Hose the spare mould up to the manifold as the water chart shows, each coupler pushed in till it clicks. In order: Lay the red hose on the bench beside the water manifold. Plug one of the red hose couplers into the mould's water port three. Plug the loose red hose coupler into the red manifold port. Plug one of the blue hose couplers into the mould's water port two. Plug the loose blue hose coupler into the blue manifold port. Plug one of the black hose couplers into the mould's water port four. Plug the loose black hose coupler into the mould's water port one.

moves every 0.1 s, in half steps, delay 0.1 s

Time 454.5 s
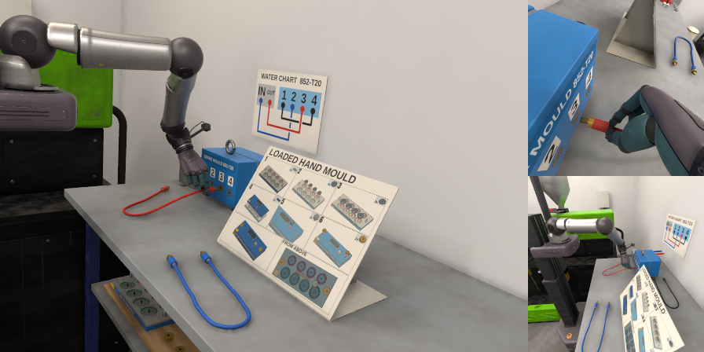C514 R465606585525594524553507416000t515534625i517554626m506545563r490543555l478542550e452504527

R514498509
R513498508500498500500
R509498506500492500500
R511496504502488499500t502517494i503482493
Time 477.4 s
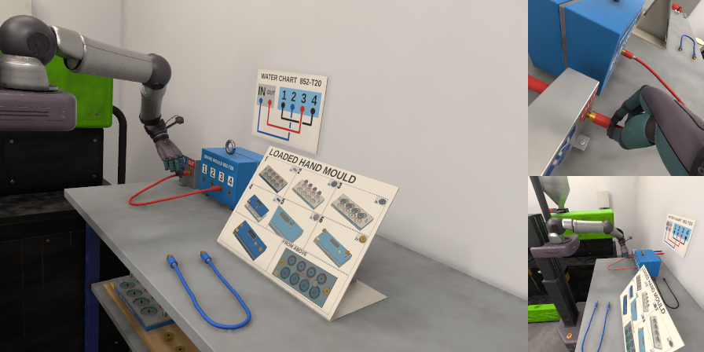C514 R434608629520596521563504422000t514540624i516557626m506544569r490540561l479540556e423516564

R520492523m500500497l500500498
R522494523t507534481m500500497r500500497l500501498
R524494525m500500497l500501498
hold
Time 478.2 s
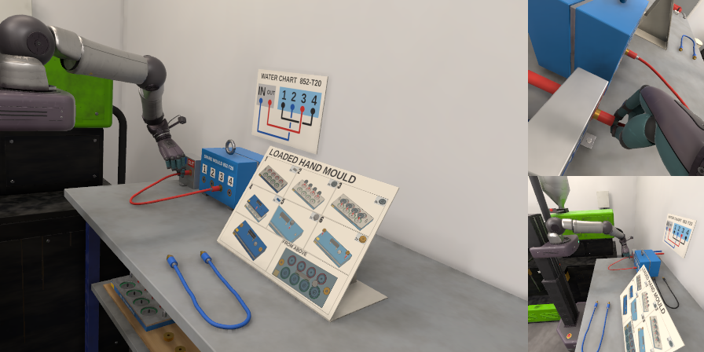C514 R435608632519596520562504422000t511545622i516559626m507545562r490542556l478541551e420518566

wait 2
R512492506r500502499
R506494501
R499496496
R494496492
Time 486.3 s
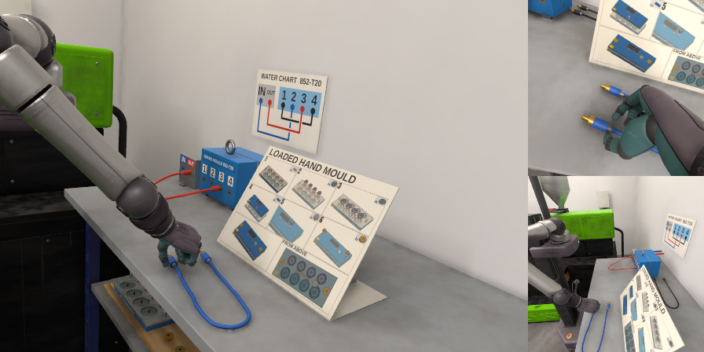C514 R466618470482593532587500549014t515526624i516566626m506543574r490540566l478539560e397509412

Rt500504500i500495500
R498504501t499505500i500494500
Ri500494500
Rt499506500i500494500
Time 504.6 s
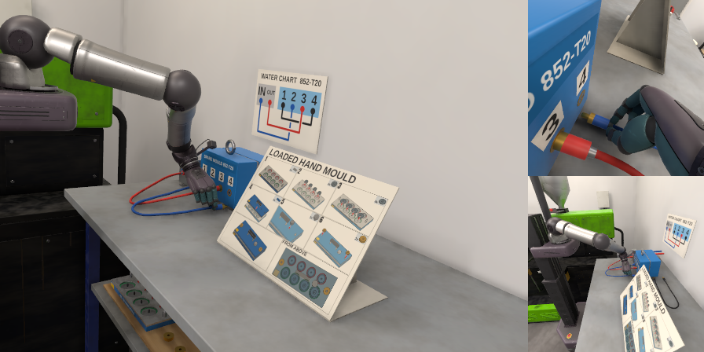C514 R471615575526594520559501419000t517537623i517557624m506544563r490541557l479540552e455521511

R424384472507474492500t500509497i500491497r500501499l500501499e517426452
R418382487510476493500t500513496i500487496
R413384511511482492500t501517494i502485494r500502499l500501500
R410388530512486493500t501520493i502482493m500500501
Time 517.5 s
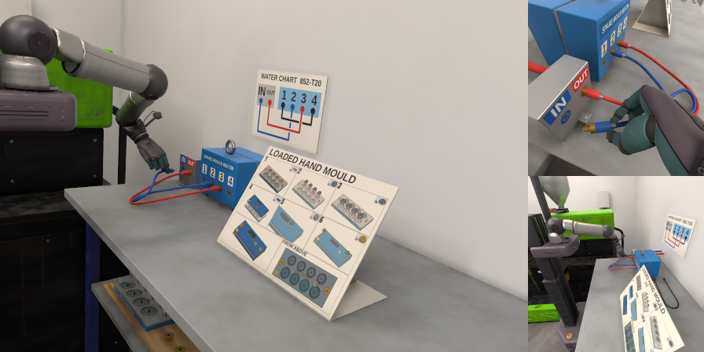C514 R420607633532588536564508424002t514534624i516558625m507545563r490543556l478542551e421524564

Ri502487496
Rt503514496
Ri502485495
hold
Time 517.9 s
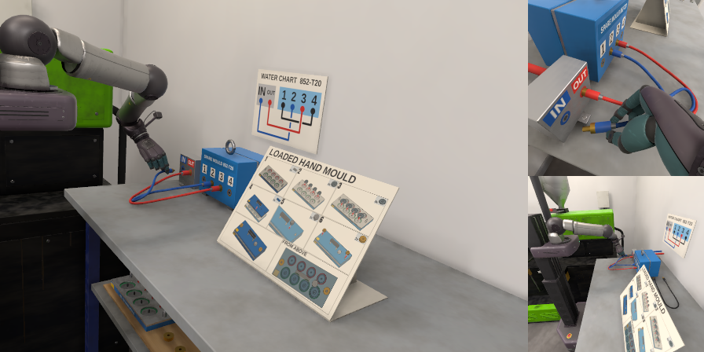C514 R420607633532588536564508424003t513534625i516559626m507545562r490543556l478542551e421524564

R504498499503500498500
R515496504509502496500
R524496509515504494500
R531496512517504492500
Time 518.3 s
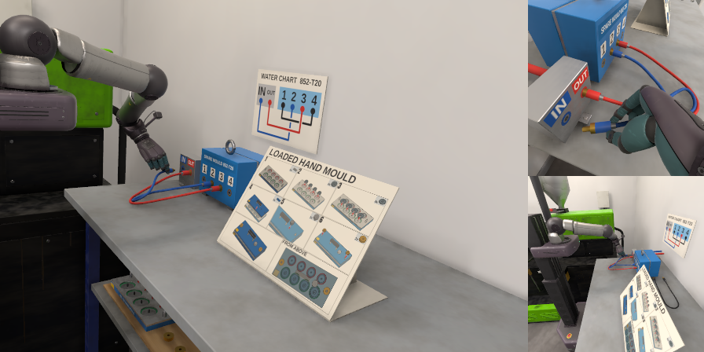C514 R421607633533586538564509424003t513534625i516558626m507545562r490543556l478542551e422524563

R528496511517504492500
R519496506511502494500
hold
hold
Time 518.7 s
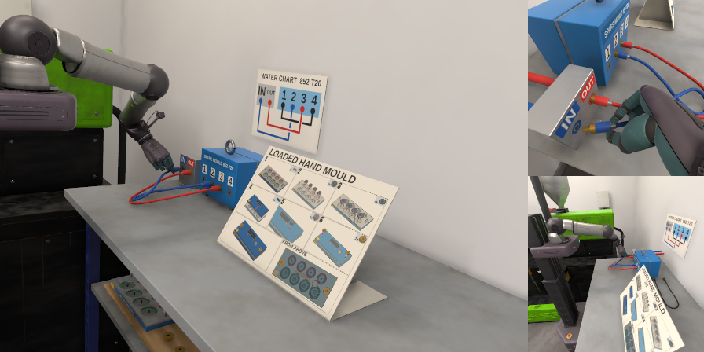C514 R426606635537582544563513423003t513534625i516558626m507545562r490543556l478542551e423524562

hold
R506500501
R509500506
R512500509
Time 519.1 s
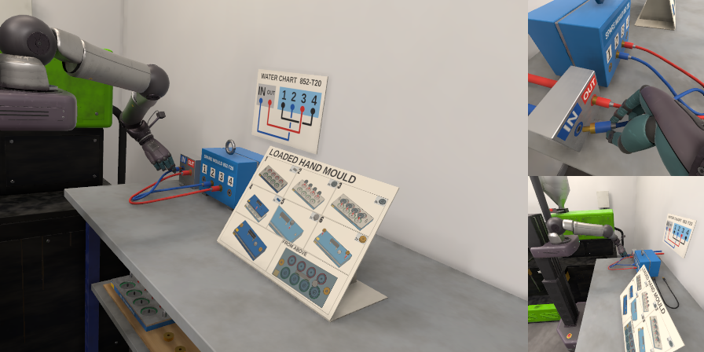C514 R427606636538581544563513423003t513534625i516558626m507545562r490543556l478542551e423524563

R510500513
R500498517
R491498522
R485496526
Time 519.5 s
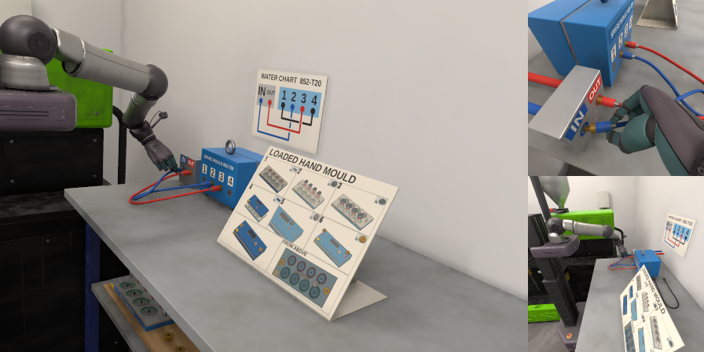C514 R427607638537582544563513423002t513535624i516559626m507545562r490543556l478542551e421524564

R483496528502502499500t503515495i502483494m500500501
R488496524t503517494i504479492
Rt503518493i505475490
R501496512t503519492i505472488
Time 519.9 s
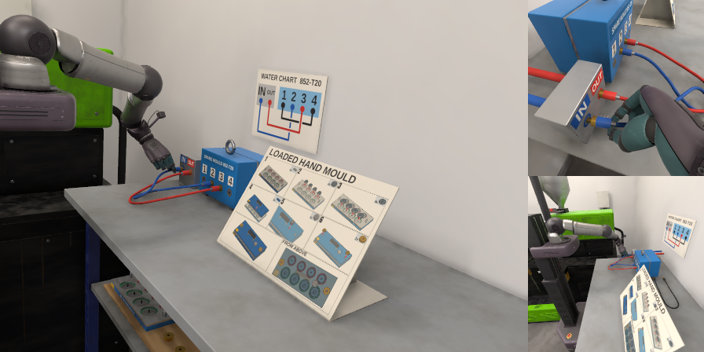C514 R424607641538582543562512422000t515540623i516561626m507545563r490543556l478542551e417525566

Rt503520491i505471487
Rt503522489i505468485
Rt503522490
hold
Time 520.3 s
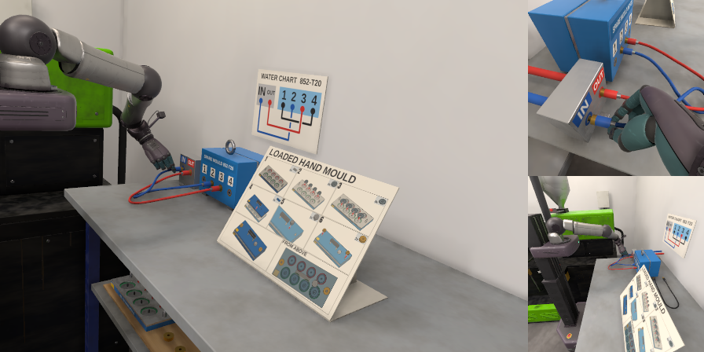C514 R425607641538582543562512422000t515541623i515561626m507545563r490543556l478542551e416525567

hold
Ri506468485
R505494506t504526487i507464482
R509494516t505529484i508461479
R512494523t505530483i508461478
R519494528
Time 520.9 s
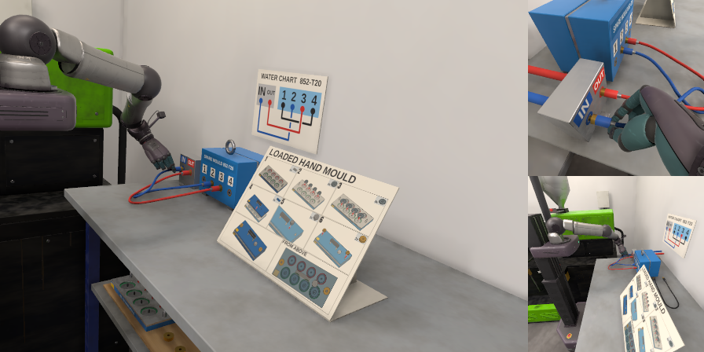C514 R424607642538582543562512422000t515542622i515561626m507545563r490543556l478542551e416525567

R523494530t505530484
R528494531
R532492533i509459478
hold
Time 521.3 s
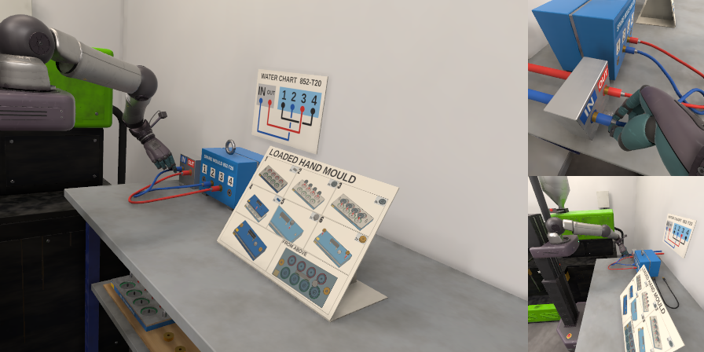C514 R425607644538582542561512422000t515545621i515563627m507545563r490543556l478542551e413526568

hold
hold
hold
R518496514
R508496504
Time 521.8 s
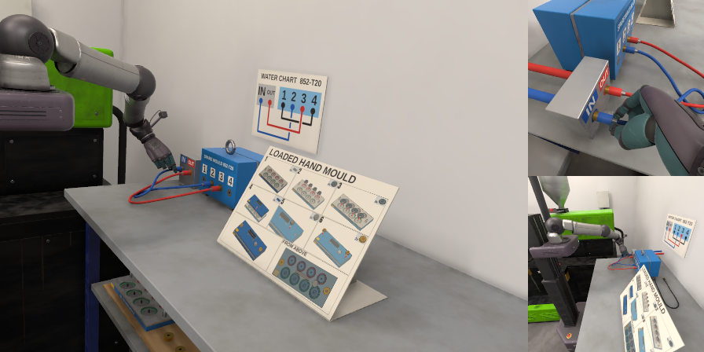C514 R425607644538583542561512421000t515547621i515565627m507545563r490543556l478542551e413526569

R500498497
R494498492
R494498492
hold
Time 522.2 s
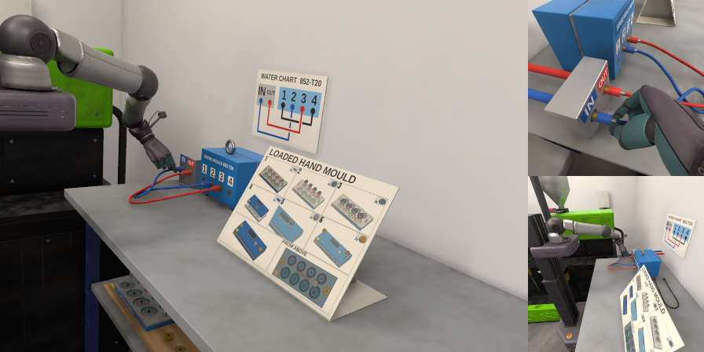C514 R425607644538582543561513422000t516546621i515563627m507545563r490543556l478542551e414526568

R499496496
R503496500
hold
hold
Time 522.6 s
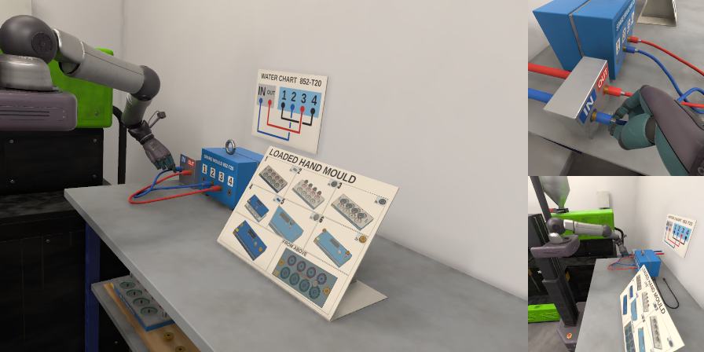C514 R425607644538581544562513422000t516546621i515563627m507545563r490543556l478542551e415525568

hold
hold
Rt503522488i508461481m500500501r500500501
Rt501507496i504476491m500500502r500499502l500500502
Rt499489502i501496498m499500506r500499505l501497505
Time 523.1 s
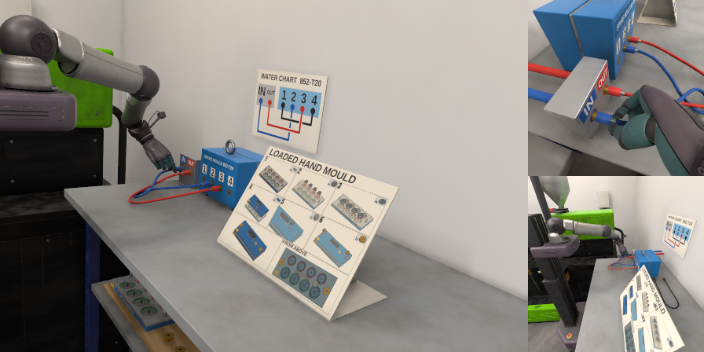C514 R425607644538581544562513422000t516545621i515563627m507545564r490543557l478542552e414525568

Rt499482503i500503499m499499506r500498506l501498505
Rt498481503i500504499r500499504l500499503
R500496500t499488502i500504499m500500503l500500502
Rt500496500m500500502r500500502l500500502
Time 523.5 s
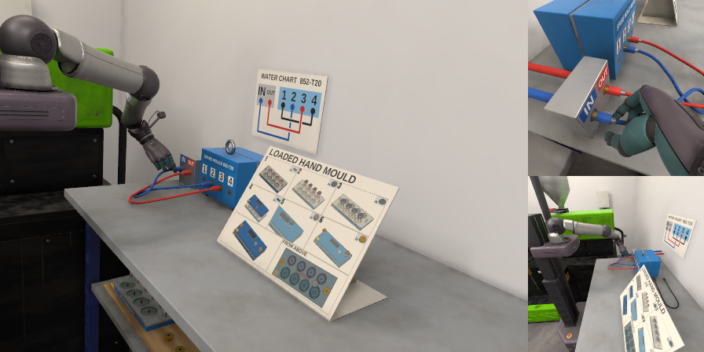C514 R424607644538581544562513423014t515527624i515567626m506544570r490541562l478540556e414525568

Rm500500502
Rt500501500m500500502r500500502l500500502
Ri500499500m500500502r500500502
R499482496i500498500m500500502l501500501e508498494
R493454490l501500501
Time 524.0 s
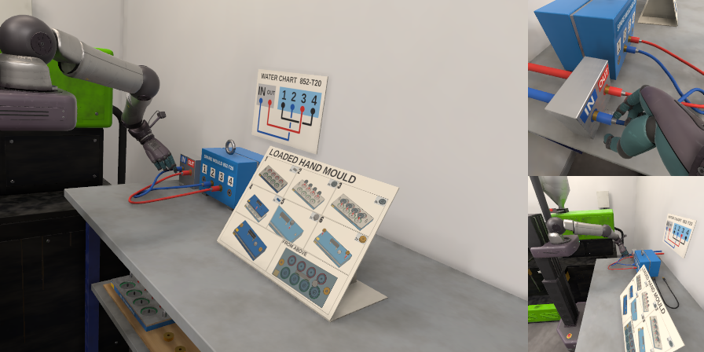C514 R425607644538581544562513423014t515527624i515569625m506544572r490541565l478539559e415525568

R495428474497496502500i500497500m500500502r500499501
R500412447492490503500
R515418416486484508500
R530438390480480510500
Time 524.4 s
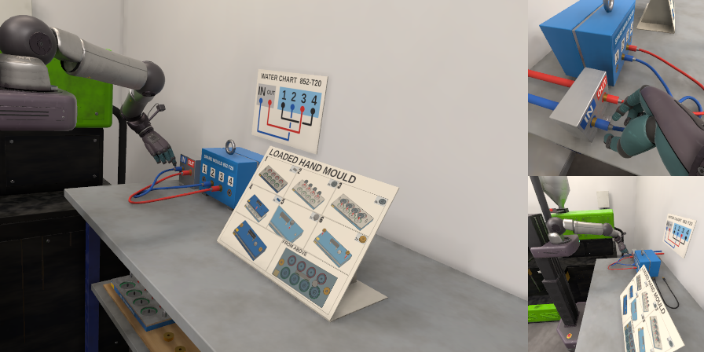C514 R424597639536583543564512424013t515527624i515566625m506544574r490540566l479539560e424518563

R543458375478476511500
R553472367476472511500e599456395
R560480367477470510500
R567486369480468507500
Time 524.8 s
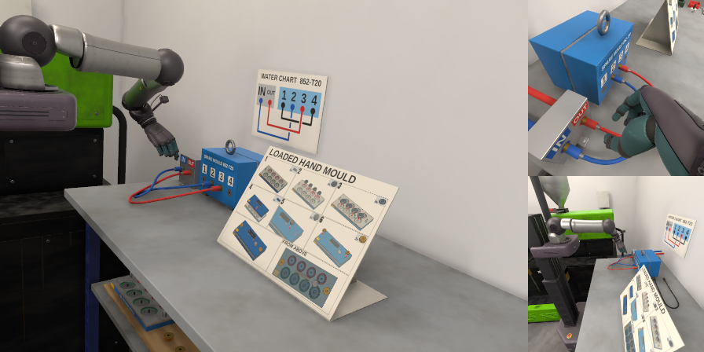C514 R430590621525589538573508433013t515527624i515566625m506544574r490540566l479539560e440509547

R575492373484466505500
R581494379487462502500e568448364
R589498383490462500500e559448355
R593502385493460500500e546450352
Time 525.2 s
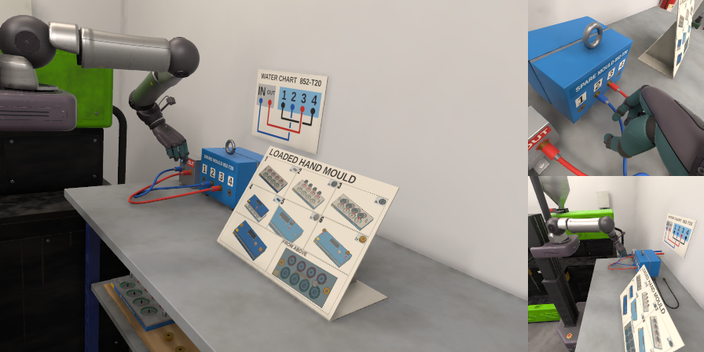C514 R442589601516593534585504448013t515527624i515566625m506544574r490540566l479539560e452501526

R596504388494460499500e534450352
R596504388494460499500e523448348
R596504388494460499500e509448353
R597504389494460499500e500448350
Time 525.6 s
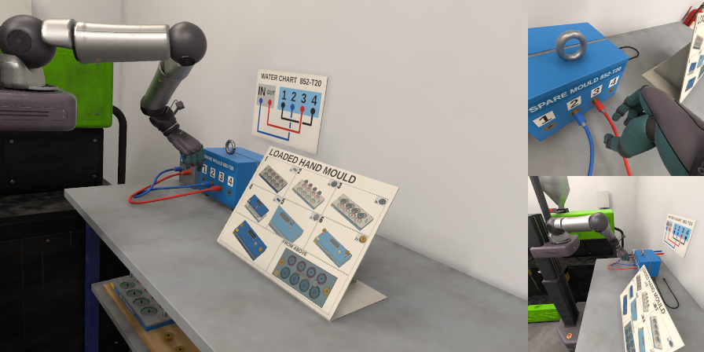C514 R457590584509594533594503467013t515527624i515566625m506544574r490540566l479539560e456493502

R599504395496458498500
R606506405496458498500
R617510427496456498500
R628516454496458498500e486478445
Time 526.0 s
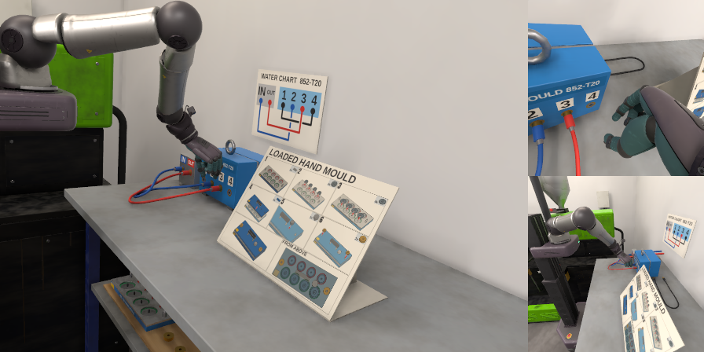C514 R474591568502595532599501490013t515527624i515566625m506544574r490540566l479539560e454485483

R635520486497460500500e496494485
R635526513497464500500e505504526
R632530536497468500500e512512566
R626534551499472498500
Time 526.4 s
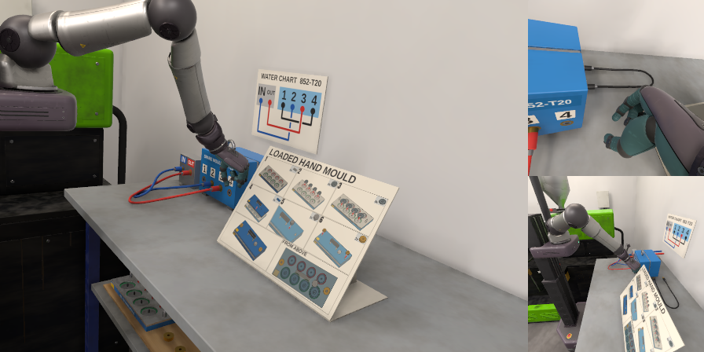C514 R495595565495595530599502511013t515527624i515566625m506544574r490540566l479539560e454485484

R611532554499478498500
R587528549502486499500
R565522543502490499500
R551522534
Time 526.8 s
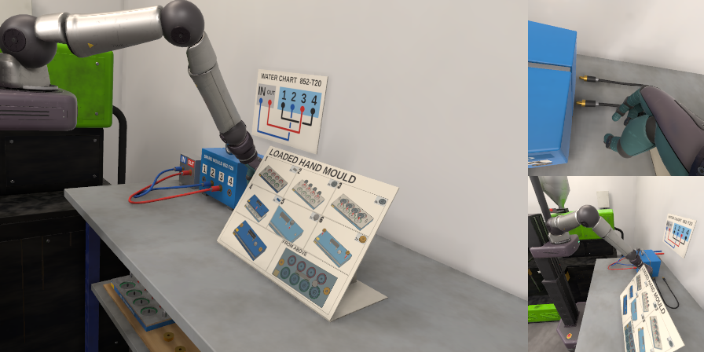C514 R512601573491596528597502523013t515527624i515566625m506544574r490540566l479539560e455487501

R546524531499496498500
R546522531500496497500
R548516537500496497500
R546512538500496497500
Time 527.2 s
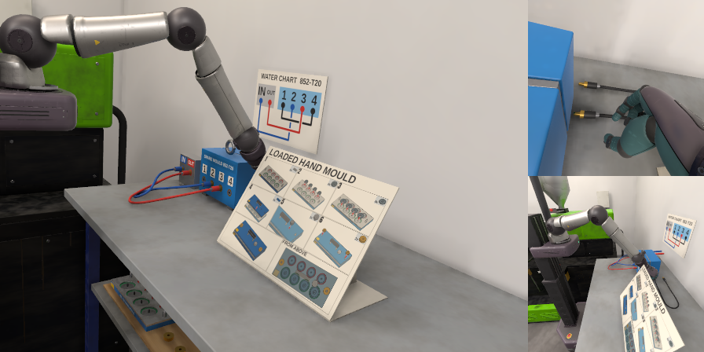C514 R519605577491595528597502526013t515527624i515566625m506544574r490540566l479539560e451489523

R536508531
hold
hold
hold
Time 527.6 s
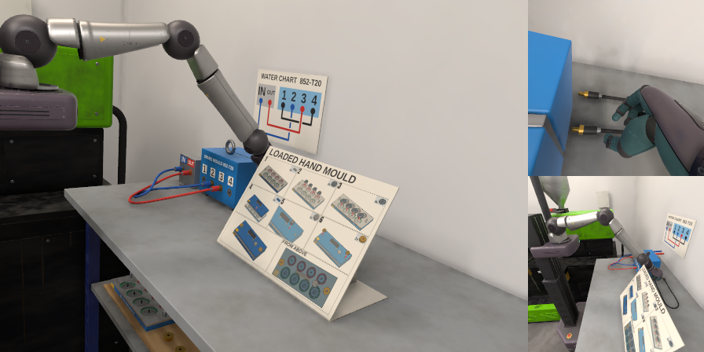C514 R525607582491596528596501527013t515527624i515566625m506544574r490540566l479539560e447494535

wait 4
R496500498
hold
hold
R496498498
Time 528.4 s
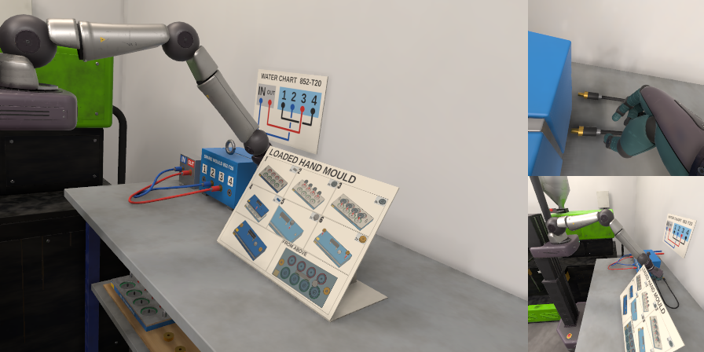C514 R525607582491596528596501527013t515527624i515566625m506544574r490540566l479539560e447494535

hold
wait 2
R496516505500492500500
R495534514499484498500
R495552516499480498500
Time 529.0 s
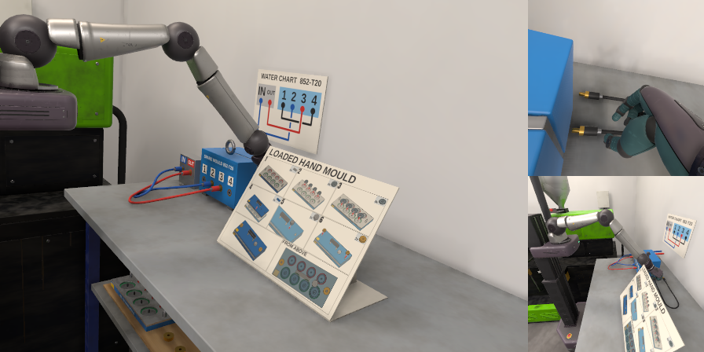C514 R525609583490596527595501530013t515527624i515566625m506544574r490540566l479539560e447496535

R495558516500482497500
R496554511502488499500
R496544505
R498528501
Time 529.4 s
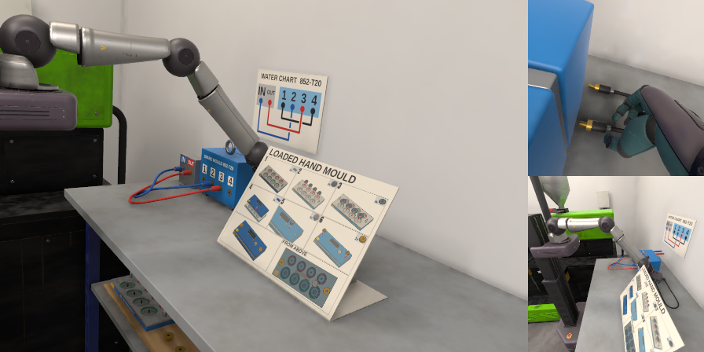C514 R524618586488596527593501538013t515527624i515566625m506544574r490540566l479539560e448506535

hold
hold
hold
hold
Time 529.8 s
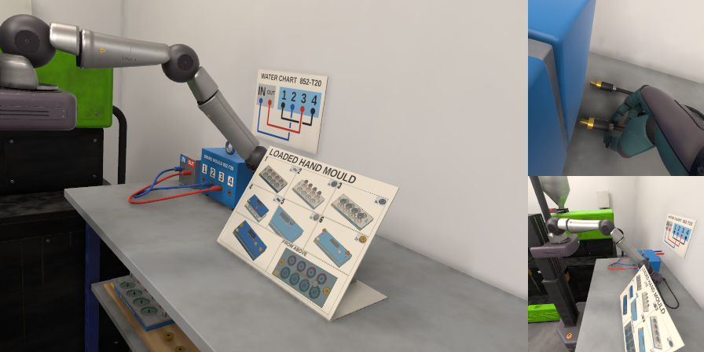C514 R524619586488596527593501538013t515527624i515566625m506544574r490540566l479539560e448508535

Rt500505500i501495500
hold
hold
Rt500507499i500495500
Rt500507499i500496500
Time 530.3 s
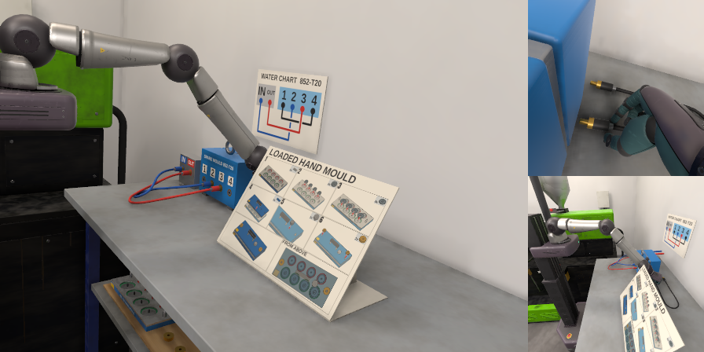C514 R524619586488596527593501538009t515529625i516561625m506544575r490540566l479539560e448508535

Ri500496500
Rt499506500i500495500
Rt499502500i500499500
Rt500513496i502488496m500500498r500500499l500500499
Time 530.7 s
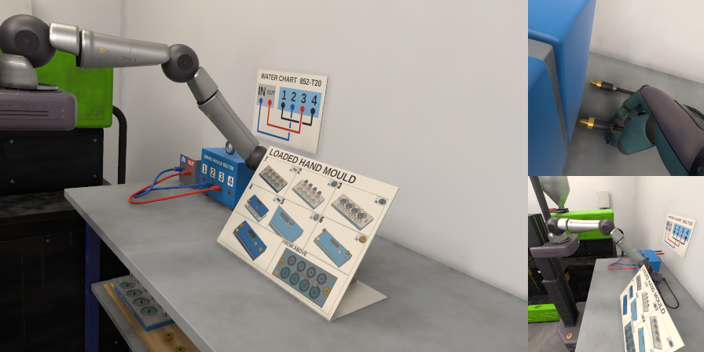C514 R524619586488596527592501538004t516532625i516557626m506544575r490540566l479539560e448508535

Rt502524491i504478490m500500497r500500497l500500497
Rt503531487i506472486
Rm500500497r500500497l501500497
R495494494m500500497r500500497l501501498
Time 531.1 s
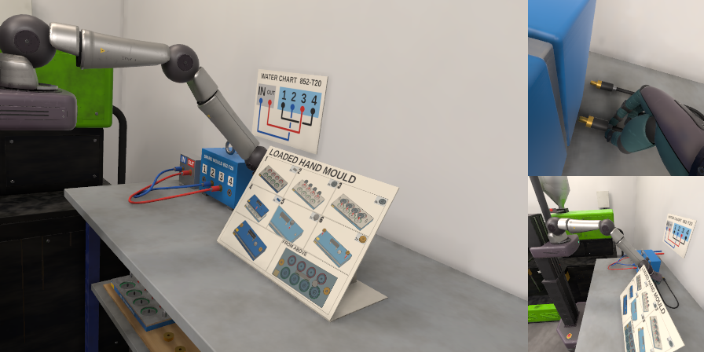C514 R524619586488596527592501538000t516534624i517554625m506544572r490540563l479539557e448508535

R487474482499498498500i505474487m500500497l501501498
R472456463499494498500m500500497r500500497l500500498e517428460
R448444441499486498500t502523491i504478490m500500497r500500497l500500498e527402417
R422446423500480500500t500515495i502486495m500500497l500500498e535402376
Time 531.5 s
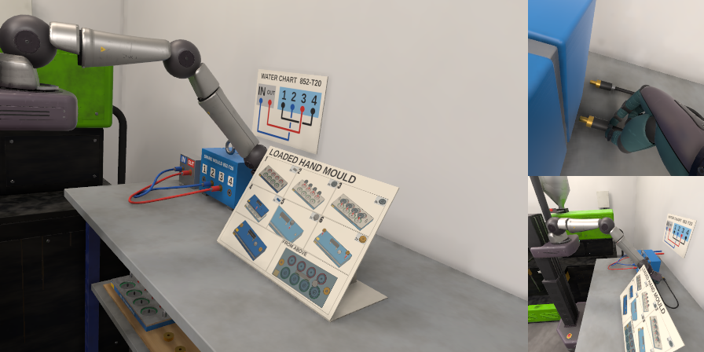C514 R522616583489596526592500540000t516535624i517555625m506544568r490540560l479540554e451499529

R403450415500474500500t500514495i502487495m500500497r500501497l500501498e533414345
R389454416500472500500t500517494i502485494m500500497l500501498e515416371
R380458420500474500500t501521493i503481492m500500497e495414424
R371460432499478498500t502523491i504479490m500501498r499501499l500501499e477406480
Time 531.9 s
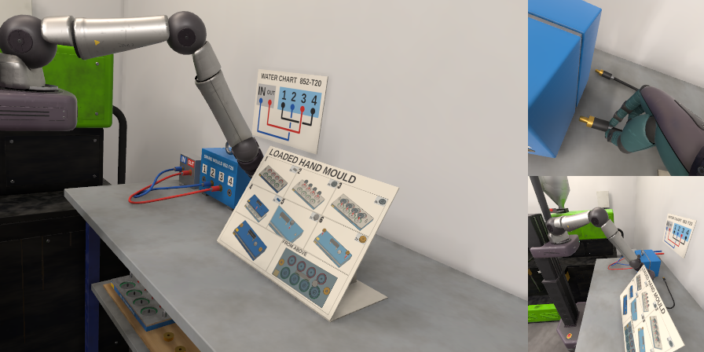C514 R508608569485596524586500551000t516534625i516555625m506544565r490541557l479541552e454485508

R365464444499484498500t502526490i503476489
R361464462t502528488i499474487r499502499
R359466486497500500500t504529488i503472486
R362468506496510498500t505529487
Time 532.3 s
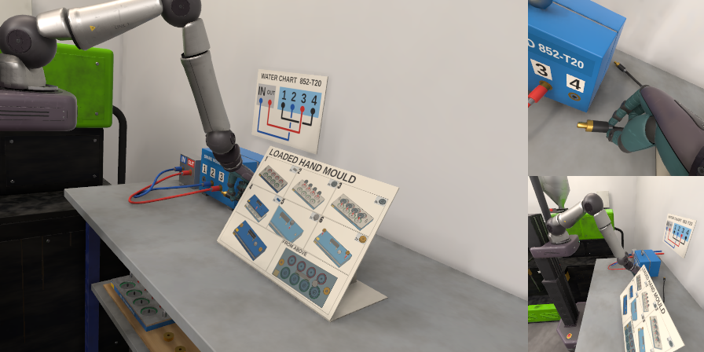C514 R487602561484596523582500558000t513536624i517555626m506545563r490542556l478542551e448470514

R370472523494524499500e410444650
R390476527496532498500e398458660
R418480524496534498500e400474643
R440490517496534498500e390494643
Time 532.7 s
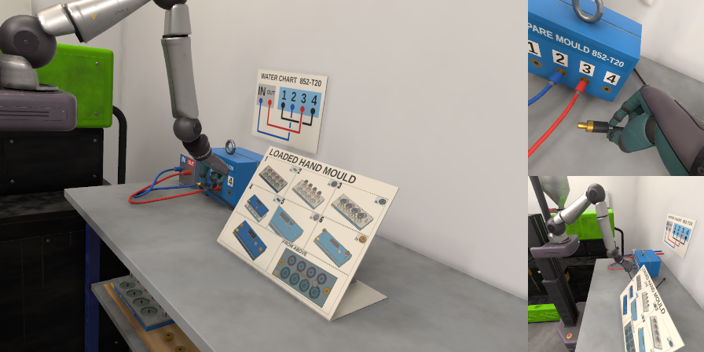C514 R467598565487597522588501548000t513536624i516555626m506545563r490543556l478542551e433462537

R455494514497532500500e362516659
R462496513497532500500e324544678
R466492515499532498500e297566673
R470488517499534498500e285580647
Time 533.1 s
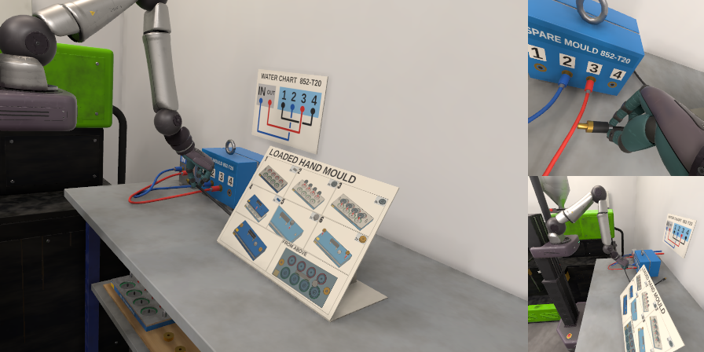C514 R460598567491597523595502531000t513536624i516555626m506545563r490543556l478542551e410467563

R472488516499538498500e290586613
R472490513499542498500e308580577
R472494509500546497500e336562548
R474496502500548497500e374542525
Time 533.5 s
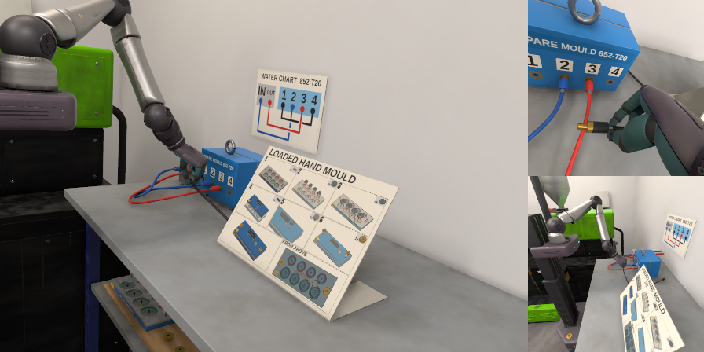C514 R455597570496597523599502511000t513536624i516555626m506545563r490543556l478542551e379479578

R478498497500548500500e406522511
R482500493500548500500e437508503
R484502489501548502500e459496498
R486504488501548502500e476488495
